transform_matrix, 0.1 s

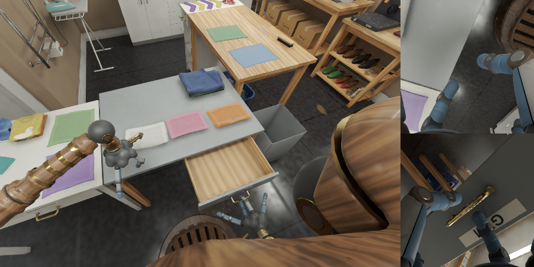R 208 -309 695, 91 0 -42, 42 0 91, 31, tips 0 -26 179, 146 0 158, 0 25 179, -146 0 158. L 514 187 926, 0 1 -100, -34 -94 -1, 50, tips 0 35 179, 143 0 160, 0 -35 179, -146 0 157. Base. Head -20 56. Camera 99 -23 1675, 52 -19 -83, -34 -94 0
right matrix: -0.001 0.425 0.905 0.208 1.000 0.001 0.001 -0.309 -0.001 0.905 -0.425 0.695; gripper: 0.031; thumb: 0.000 -0.026 0.179; index: 0.146 0.000 0.158; middle: 0.000 0.025 0.179; ring: -0.146 0.000 0.158
left matrix: 0.939 -0.345 -0.004 0.514 -0.345 -0.939 0.012 0.187 -0.008 -0.010 -1.000 0.926; gripper: 0.050; thumb: 0.000 0.035 0.179; index: 0.143 0.000 0.160; middle: 0.000 -0.035 0.179; ring: -0.146 0.000 0.157
base: 0.000 0.000 0.000
head: -0.348 0.977

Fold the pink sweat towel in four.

right matrix: -0.002 0.423 0.906 0.195 1.000 0.001 0.001 -0.309 0.000 0.906 -0.423 0.699; gripper: 0.032; thumb: 0.000 -0.027 0.179; index: 0.145 0.000 0.158; ring: -0.145 0.000 0.158
left index: 0.147 0.000 0.156
head: -0.346 0.977
